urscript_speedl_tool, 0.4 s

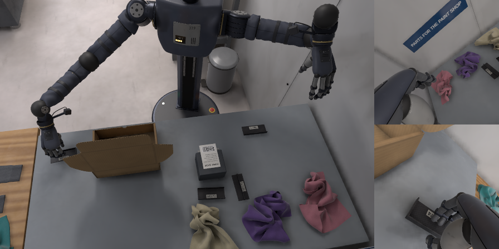R -554 1168 521, 0 100 1, 23 1 -97, 26, tips 15 26 124, 21 67 125, 4 68 125, -12 68 122, -27 70 109. L 442 744 596, 0 100 0, -14 0 99, 96, tips 15 12 123, 21 -106 124, 4 -106 125, -13 -107 122, -28 -104 102. Base. Camera 1196, 2 87 49, 100 -3 0

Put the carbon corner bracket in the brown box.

speedl(in_tool([0.000, 0.001, 0.008, 0.00, 0.00, 0.00]), a=5) # right
rq_move(186) # right
set_thumb([0.000, 0.000, 0.000]) # right
set_index([0.000, 0.000, 0.000]) # right
set_middle([0.000, 0.000, 0.000]) # right
set_ring([0.000, 0.000, 0.000]) # right
set_little([0.000, 0.000, 0.000]) # right
speedl(in_tool([0.000, 0.000, 0.000, 0.00, 0.00, 0.00]), a=5) # left
rq_move(0) # left
set_thumb([0.000, 0.000, 0.000]) # left
set_index([0.000, 0.000, 0.000]) # left
set_middle([0.000, 0.000, 0.000]) # left
set_ring([0.000, 0.000, 0.000]) # left
set_little([0.000, 0.000, 0.000]) # left
set_base([0.000, 0.000, 0.000])
